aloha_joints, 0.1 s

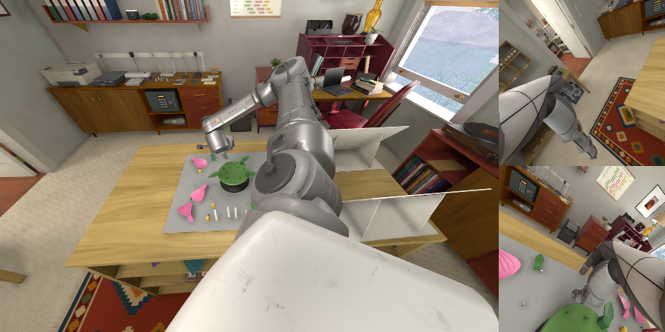R joints 52 91 -81 104 -141 73 -61, 485 -627 122, 6 -19 -98, 30 -93 19, 21, tips 14 25 134, 17 77 135, 7 47 80, -11 43 71. L joints 78 65 -45 129 73 -99 76, 587 191 483, 0 0 -100, -100 0 0, 104, tips 9 10 133, 25 -112 135, 6 -113 135, -11 -113 131. Torso joints 837. Base. Head -65 45. Camera 90 -75 698, 30 -64 -71, -90 -43 0
[1.367, 1.141, -0.780, 2.252, 1.277, -1.730, 1.321, 1.00, 0.009, 0.010, 0.133, 0.025, -0.112, 0.135, 0.006, -0.113, 0.135, -0.011, -0.113, 0.131, 0.909, 1.595, -1.419, 1.811, -2.463, 1.277, -1.066, 0.20, 0.014, 0.025, 0.134, 0.017, 0.077, 0.135, 0.007, 0.047, 0.080, -0.011, 0.043, 0.071, 0.837, 0.000, 0.000, 0.000, -1.127, 0.788]

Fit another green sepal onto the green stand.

[1.367, 1.141, -0.780, 2.252, 1.278, -1.730, 1.321, 1.00, 0.009, 0.010, 0.133, 0.025, -0.112, 0.135, 0.006, -0.113, 0.135, -0.011, -0.113, 0.131, 0.915, 1.519, -1.396, 1.715, -2.411, 1.362, -0.985, 0.20, 0.015, 0.025, 0.134, 0.017, 0.076, 0.135, 0.006, 0.047, 0.081, -0.011, 0.043, 0.070, 0.837, 0.000, 0.000, 0.000, -1.125, 0.788]
